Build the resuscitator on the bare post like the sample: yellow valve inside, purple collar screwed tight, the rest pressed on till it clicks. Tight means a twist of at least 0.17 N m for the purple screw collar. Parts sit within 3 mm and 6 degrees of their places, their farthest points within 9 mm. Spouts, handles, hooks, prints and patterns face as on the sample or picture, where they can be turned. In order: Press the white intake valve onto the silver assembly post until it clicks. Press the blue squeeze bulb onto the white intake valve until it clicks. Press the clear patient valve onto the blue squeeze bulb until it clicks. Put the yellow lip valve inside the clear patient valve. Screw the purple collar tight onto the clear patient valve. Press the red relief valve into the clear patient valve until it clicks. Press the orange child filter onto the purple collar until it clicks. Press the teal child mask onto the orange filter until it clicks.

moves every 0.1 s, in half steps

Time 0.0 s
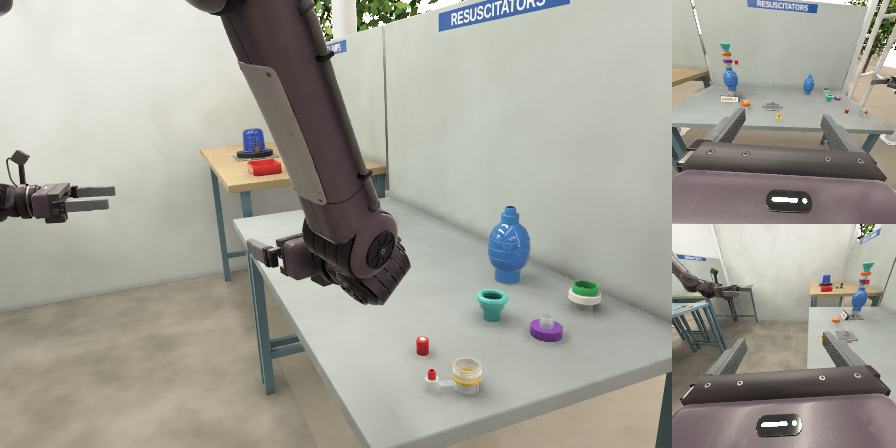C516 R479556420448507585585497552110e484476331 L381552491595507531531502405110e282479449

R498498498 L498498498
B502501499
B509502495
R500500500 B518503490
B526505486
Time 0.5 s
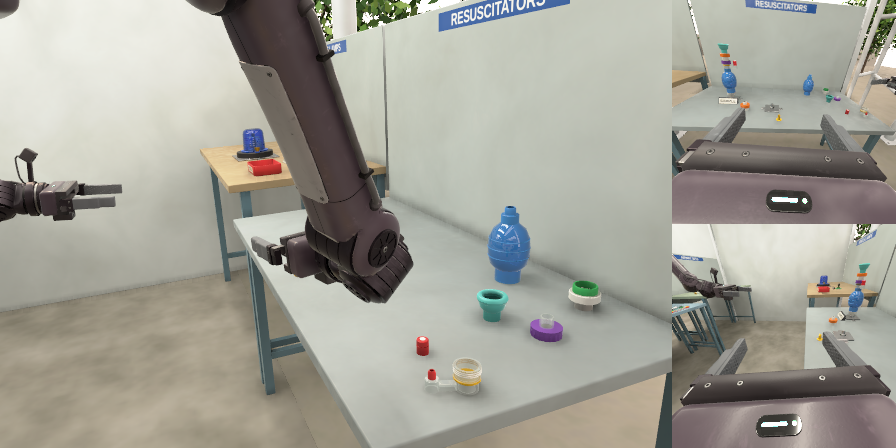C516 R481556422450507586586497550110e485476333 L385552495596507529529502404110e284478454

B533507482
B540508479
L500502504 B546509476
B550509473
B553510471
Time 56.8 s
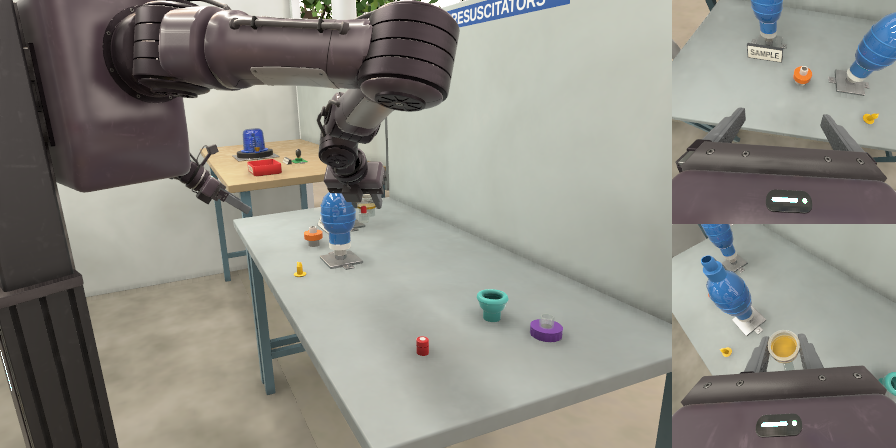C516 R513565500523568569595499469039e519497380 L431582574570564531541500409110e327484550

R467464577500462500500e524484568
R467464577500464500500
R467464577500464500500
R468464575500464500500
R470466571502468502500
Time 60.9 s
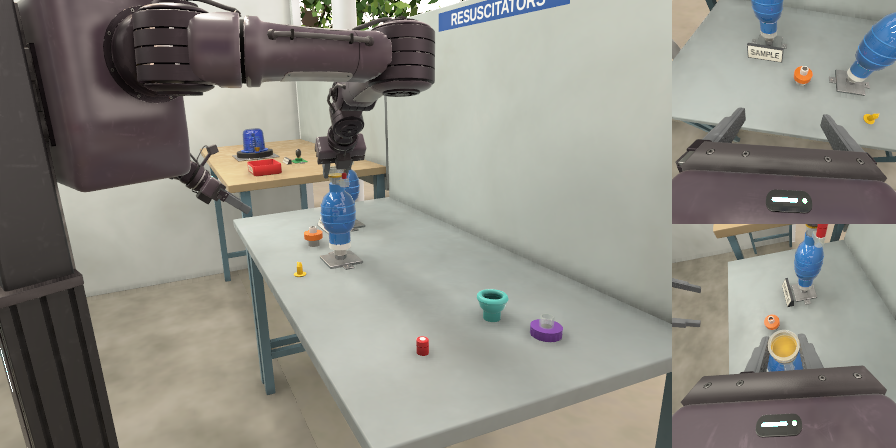C516 R496558548485568572598500521039e523495425 L431582574570564531541500409110e327484550

hold
hold
R500496496
R500500496500500500515
hold
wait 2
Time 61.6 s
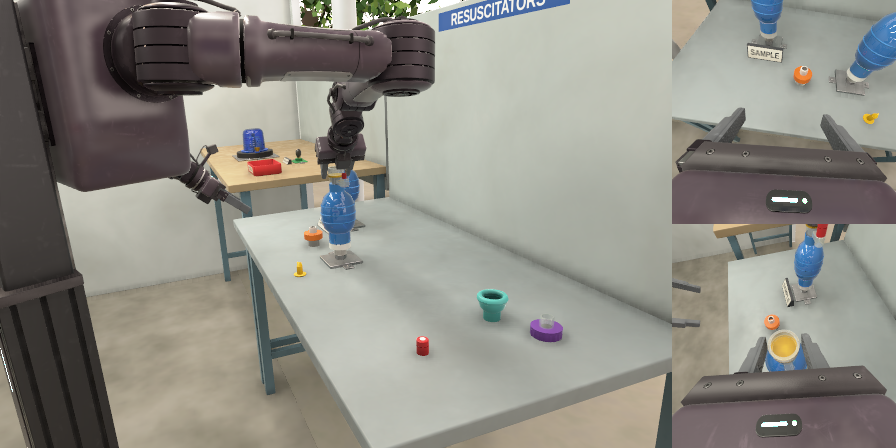C516 R496558548485568572598500521054e523495425 L431582574570564531541500409110e327484550

hold
hold
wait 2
R503476484 L514506479500502500460
R507454467 L530514457500506500460
R514442451500502500500 L541518440500508502460
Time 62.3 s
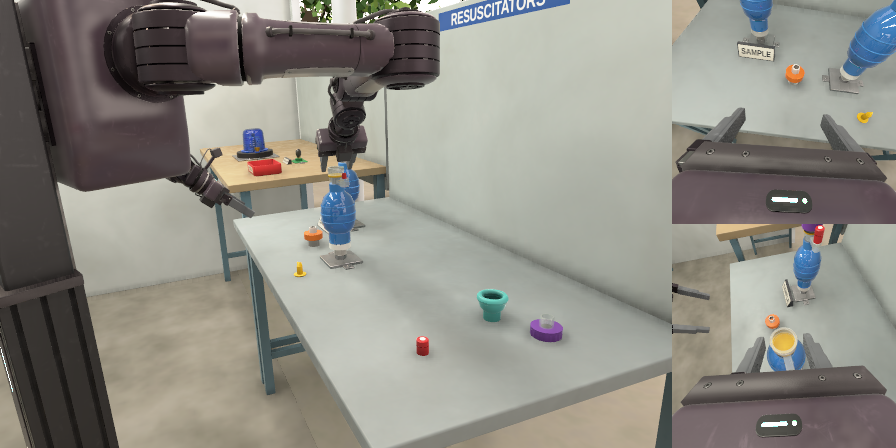C516 R497552543485568572598500521054e524493422 L435584568571565529538500408104e326490549

R523448438500506500500 L550522429500508502500
R538468426502512500500 L556526425500510502460
R551490417504518502500 L558526425500510502460
R559502411504522502500 L558526425500510500463
R559504411504522502500 L556528425498510500500
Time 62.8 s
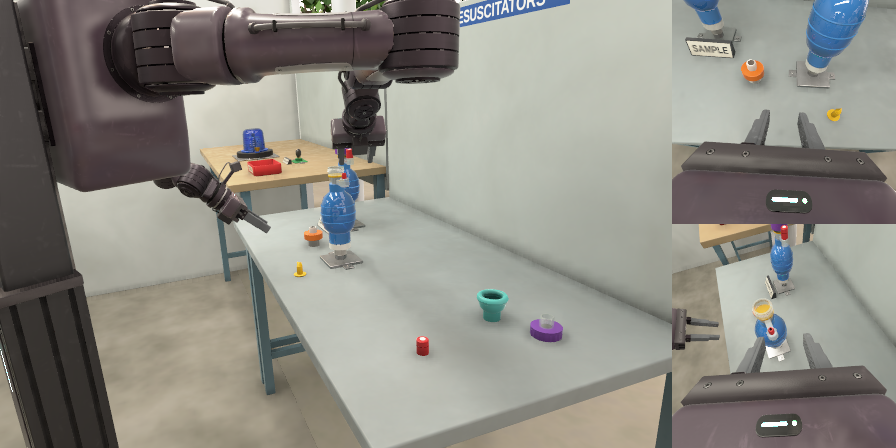C516 R510546522496566575600500505054e524491398 L451592548572566522529500404034e326520541

R557504413504520500500e480498407 L554528425498510502500
R555504417502520500500 L556526425500510502500
R544502432502518500500 L554526427500510502500
R530502449502512500500 L550526433500508500500
R516500473502506500500 L541520444500506500500
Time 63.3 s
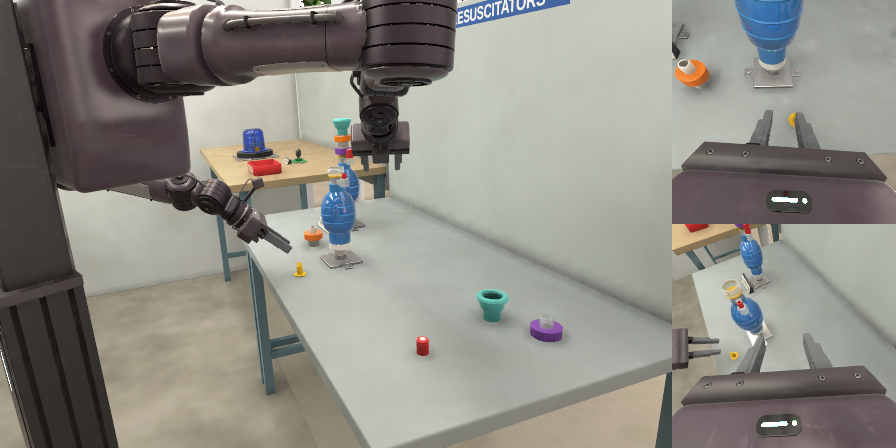C516 R523547503508564576599500490054e518491376 L466599528573567516521500402032e338541532

L529514459498506500500
L512508479
L501502494
L498500500500500500500
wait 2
L498498500
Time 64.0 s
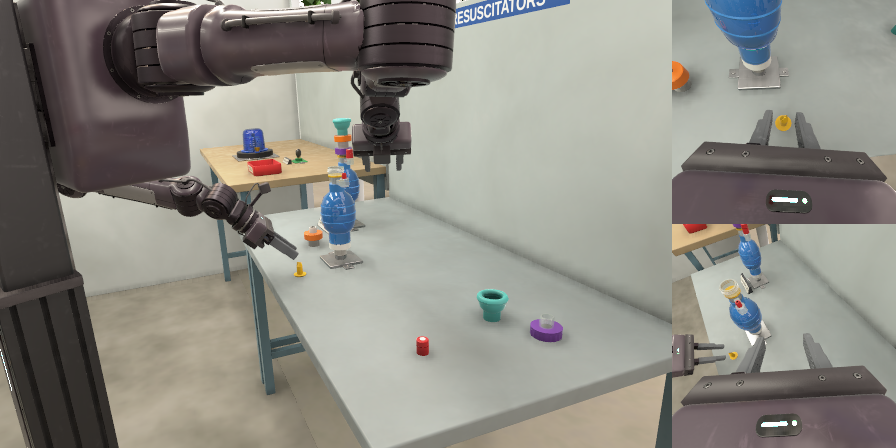C516 R523547503508564576599500489054e517491375 L469601524573567514519500402032e342545530

hold
R498498502
L498498500
hold
hold
L508514499
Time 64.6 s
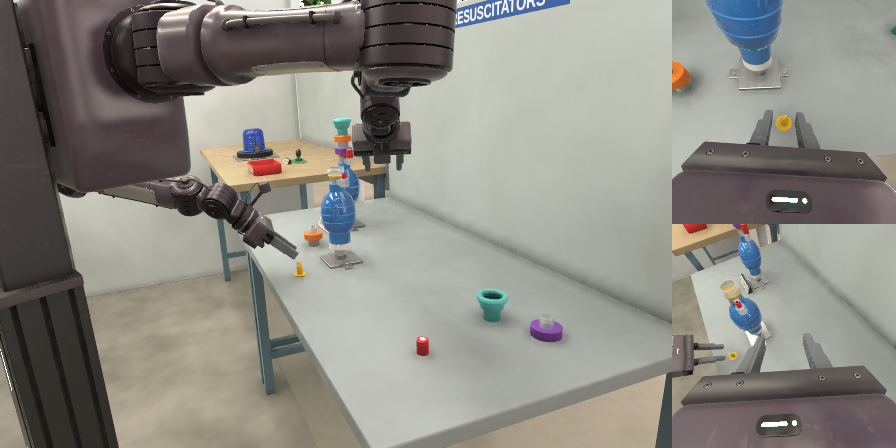C516 R523547503508564576599500489054e517491376 L470601525573567514519500402032e342545530

L516530501
L514532499
L508526499
L504514500
hold
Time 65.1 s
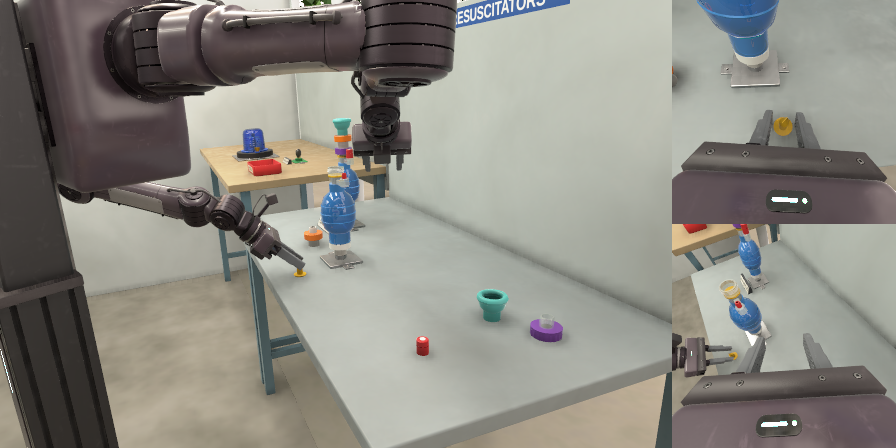C516 R523547503508564576599500489054e517491376 L473608525573567514519500402032e346549528

hold
L498498500502500500497
hold
L498498500500500500500
hold
L498500500500500500497
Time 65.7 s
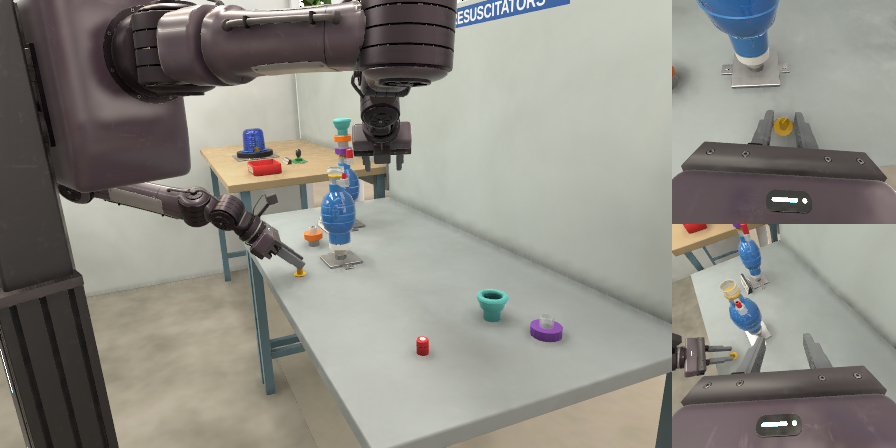C516 R523547503508564576599500489054e517491375 L473608525573567514519500402029e346549528

L498500498
L498498498500500500497
hold
L498500500500500500497
hold
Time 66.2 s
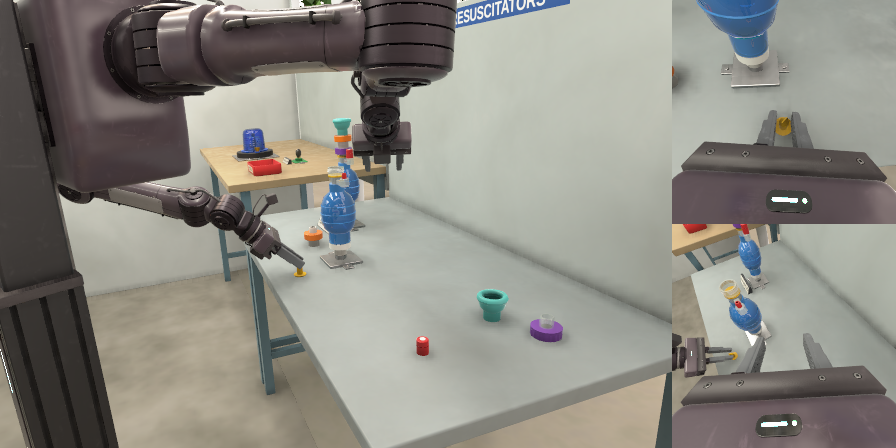C516 R523547503508564576599500489054e517491376 L473608525573567514519500402020e346549528

L498498500500500500497
hold
L498498498500500498497
hold
L498500500500500500497
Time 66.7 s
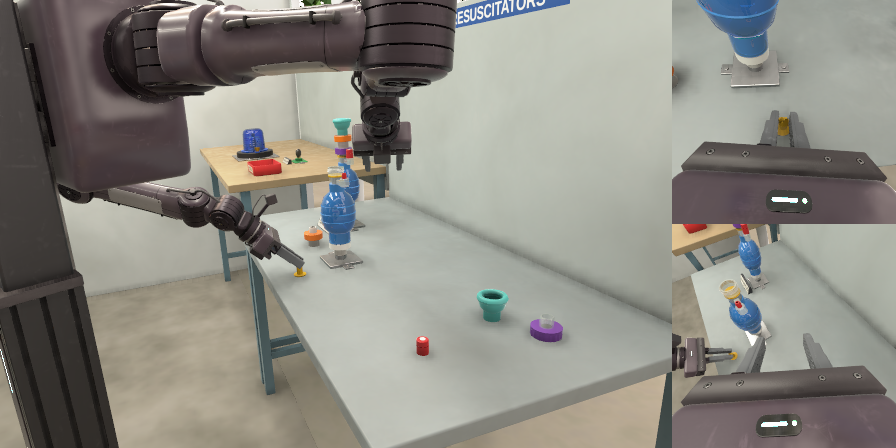C516 R523547503508564576599500489054e517491376 L473608525573567514519500402014e345549528

hold
hold
hold
L496474502
L495448508
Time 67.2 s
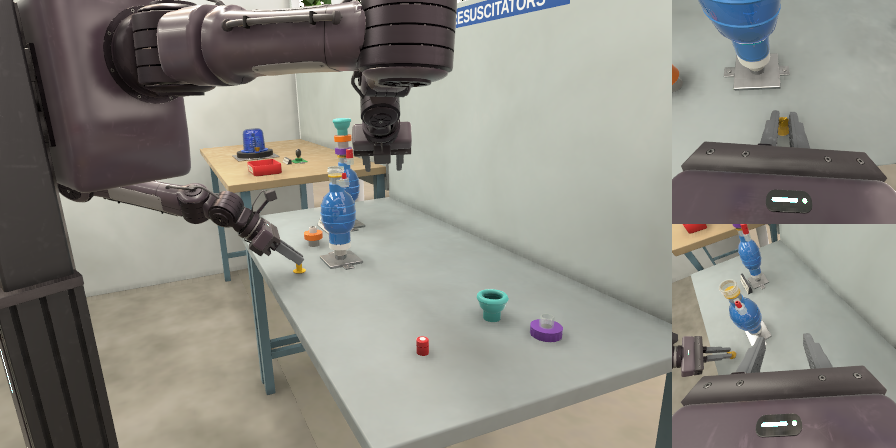C516 R523547503508564576599500489054e517491376 L472604525573567514519500402014e345548529

L488432525500502500500
L481424540500504500500e479464532
L478420546500506500500e479458534
L478420548500506500500
L488416545500504500500
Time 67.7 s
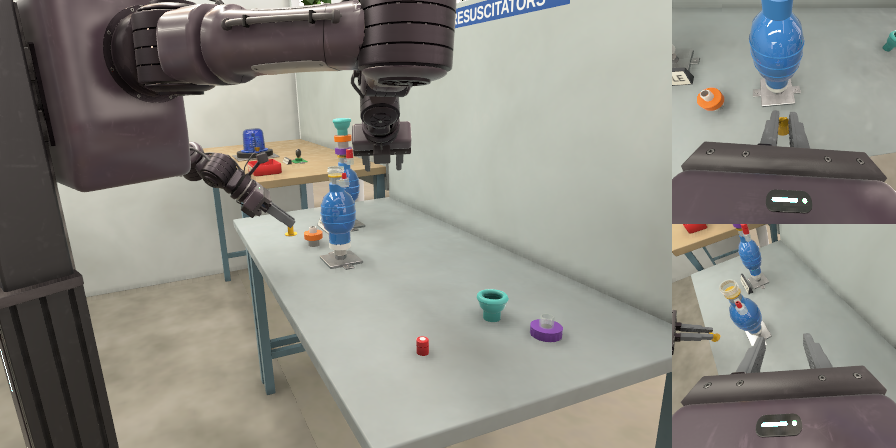C516 R523547503508564576599500489054e517491376 L468583537573567511515500401014e339537538

R498500498 L497414540500504500500
L511412533500506500500
L522412524500506500500
L537414513500506500500
L547418506
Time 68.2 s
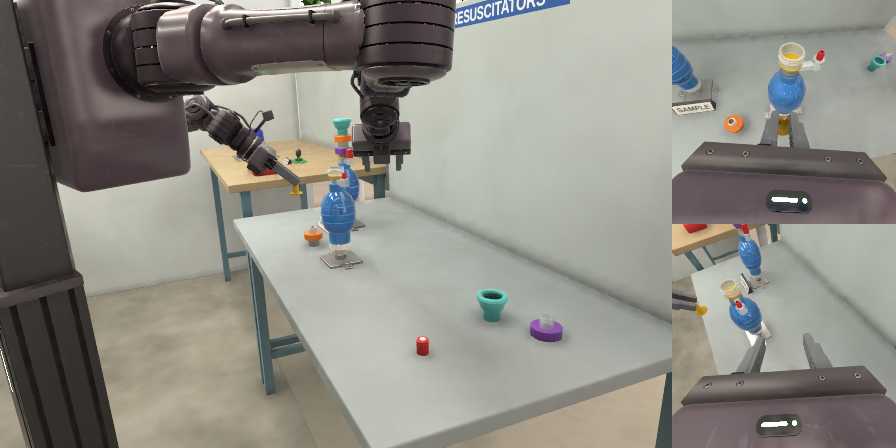C516 R523547503508564576599500489054e517491375 L474559544574567508510500401014e348532547

L551420504500504500500
L548424500500506502500
L540438499
L528454500500502500500
L512476499
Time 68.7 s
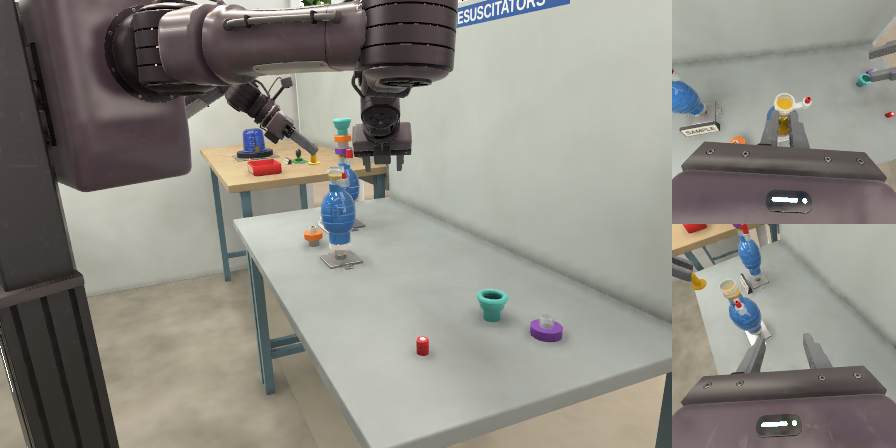C516 R523547503508564576599500489054e517491375 L486542545574567506507500400014e369530554

L502492498
hold
hold
L516502501
L534502503
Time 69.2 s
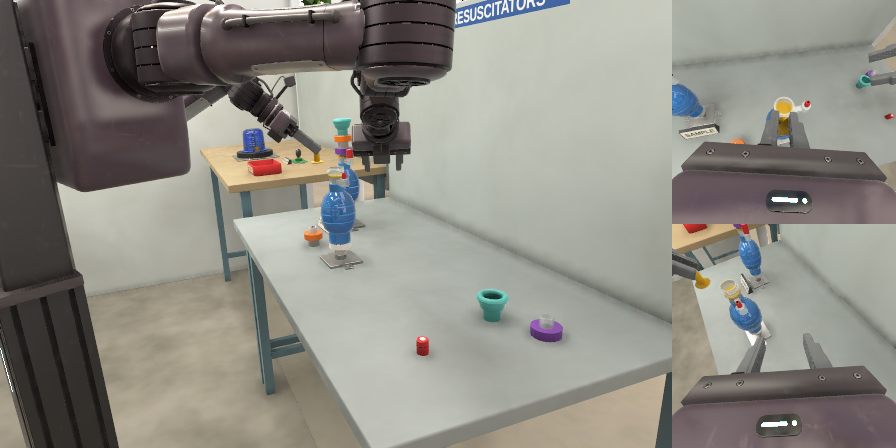C516 R523547503508564576599500489054e517491375 L488542545574567505507500400014e372530554

L544502502
L544504502
L534506501
L520508500
L508510499
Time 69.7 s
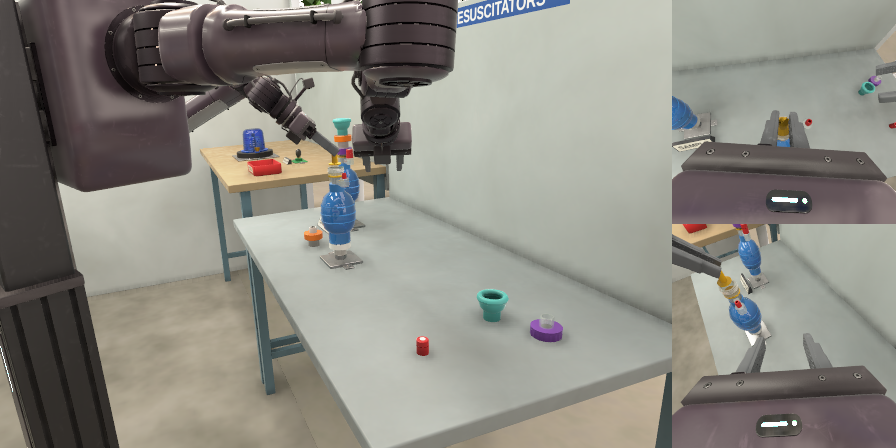C516 R523547503508564576599500489054e517491375 L498544545574567505507500400014e381531553

L500510500
L498510500
L496512500
L496512500e497512492
L498512498
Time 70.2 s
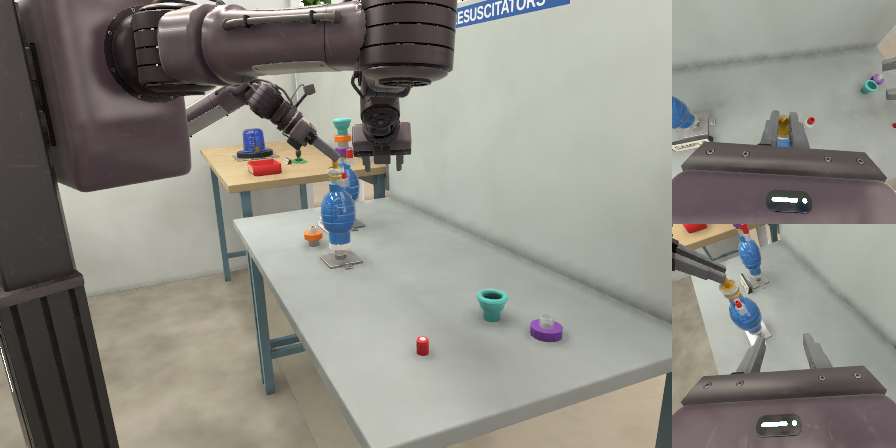C516 R523547503508564576599500489054e517491375 L498548545574567505507500400014e380533552

L498514498
L496512500
L496506500
hold
hold
L498498500500502500515
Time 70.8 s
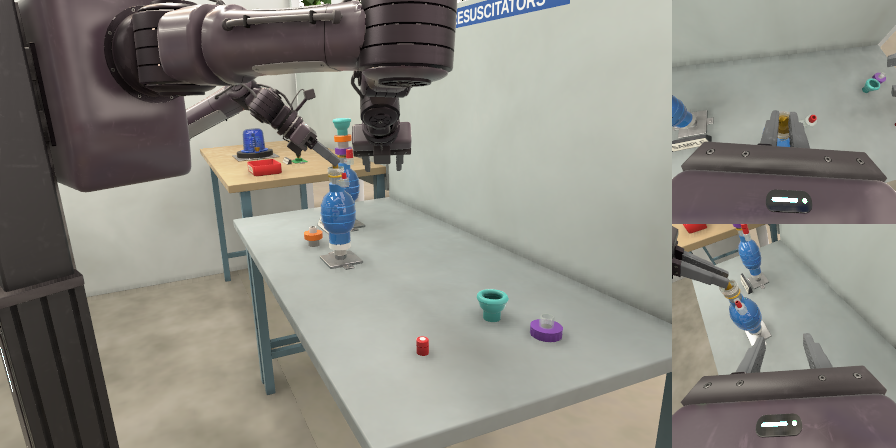C516 R523547503508564576599500489054e517491375 L498550545574567505507500400014e379534551

hold
hold
hold
hold
hold
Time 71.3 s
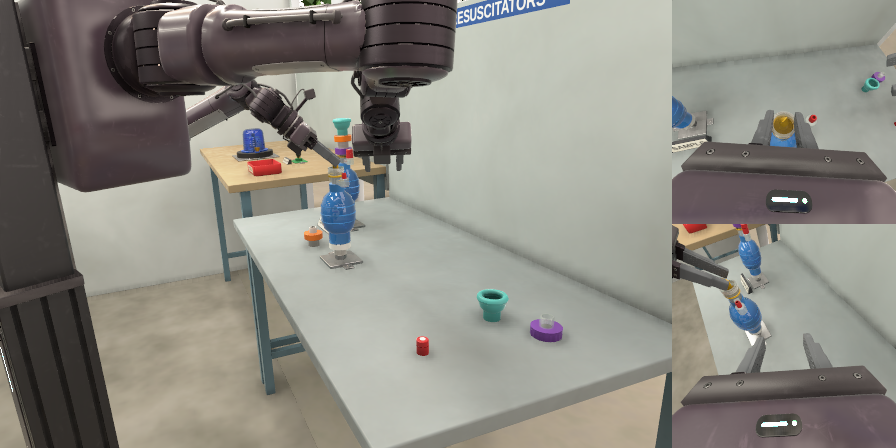C516 R523547503508564576599500489054e517491375 L498550546574567505506500400029e379534551

hold
hold
R515514483492498501516 L482478498
R533530465486496501500 L468460497500500498529
R546542450482494502500 L462454497499504494500
R553552441478492502500 L462464499499508488500
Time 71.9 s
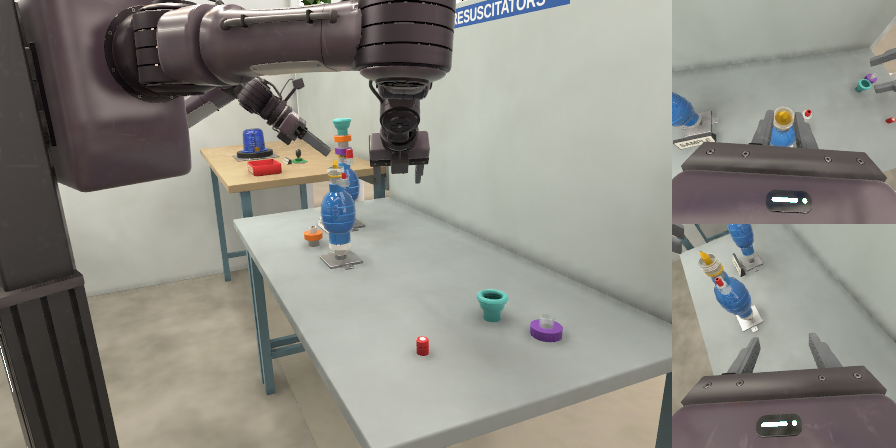C516 R531555495505572569600500493070e516491374 L492542545576565503504500400029e375532553

R559556439476492500500 L476490502498514480500
R559556439474492500500 L490514505500518476500
R559556439474492500500 L497524508500518472500
R561554437474492500500e512496525 L497526508498518472500
R563554434474492500500e515496531 L497526506498518472500
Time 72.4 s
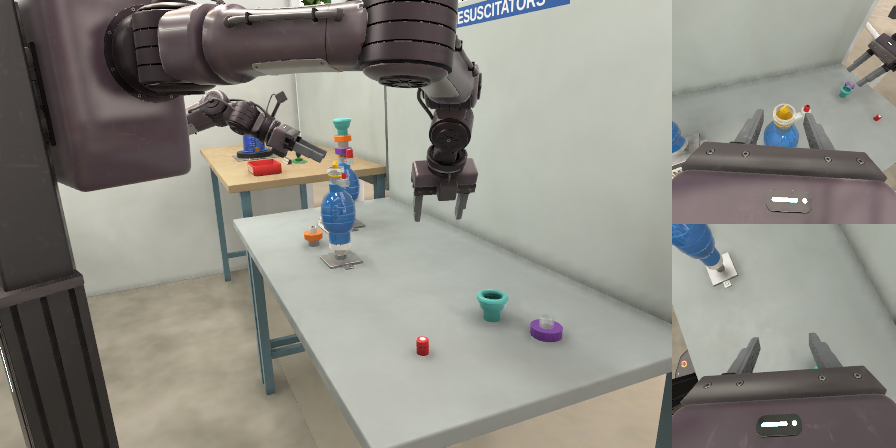C516 R548571477499587550600500501070e518491376 L490547547589545489487500401058e357536548

R563552436476492498500e517496535 L497524506498518472500
R561554437476492498500e515502539 L494524505496518472500
R561554437476492498500 L492524505494518472500
R561554435474492498500 L492526505492520473500
R561552437474492496500 L494524505492520473500
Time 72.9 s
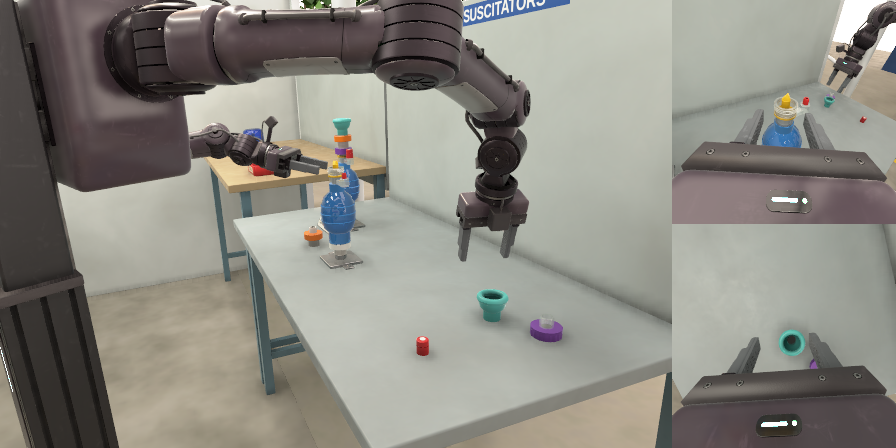C516 R566586459497596527600501509070e522492386 L489554548593520470470500405058e352540543

R561552437476492496500 L492524505492518475500
R563552434476492496500 L492522503490516477500
R561550437476492496500 L492516503492514481500
R557548439476494496500 L494512503495512484500
R548538450482494496500 L496504500495506492500
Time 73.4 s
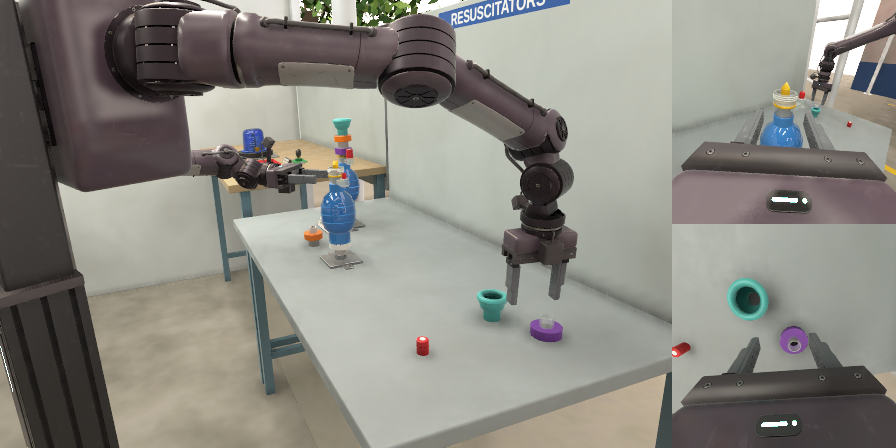C516 R583601442498600505599501517070e524497405 L488560550590500457457500410058e357542542

R535528463486496495500
R518512478
hold
R498496498500500498500
hold
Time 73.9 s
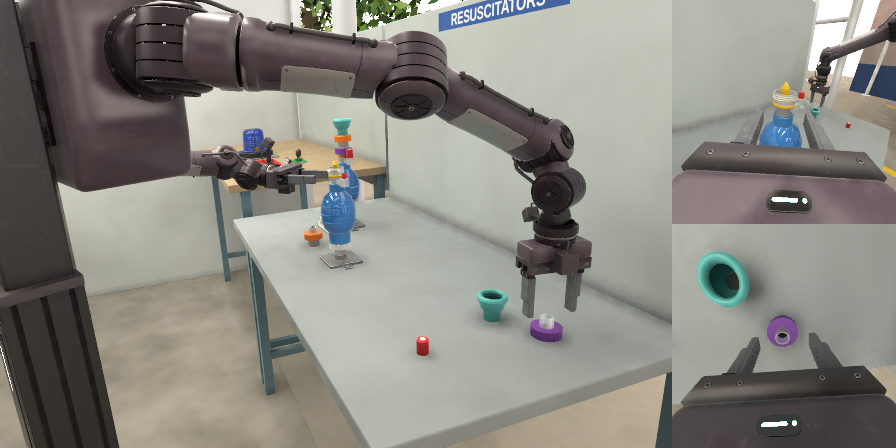C516 R587604439500600500598500518070e524502413 L487559549590500457457500410058e357542542

R496502500 L498500500
R494522501
R492540501
R492544501
R494536499
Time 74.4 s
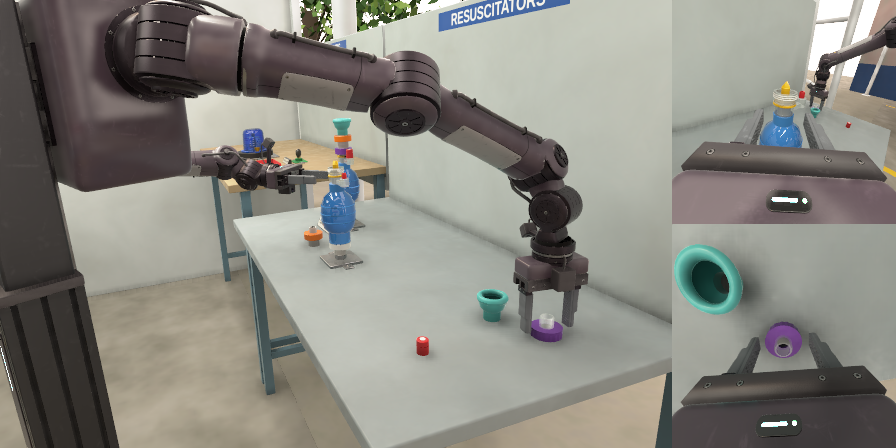C516 R587613439500600500598500518070e522507417 L488560550590500457457500410058e357542542

R496518498
hold
hold
R494496499500498500495
hold
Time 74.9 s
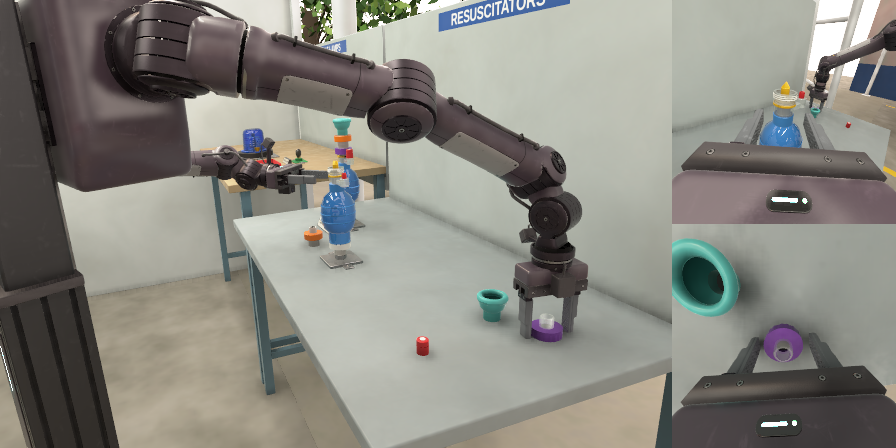C516 R587614439500600500598500519070e521510419 L488560550590500457457500410058e357542542

hold
hold
R496496498500502498495
hold
R494498499500500500495
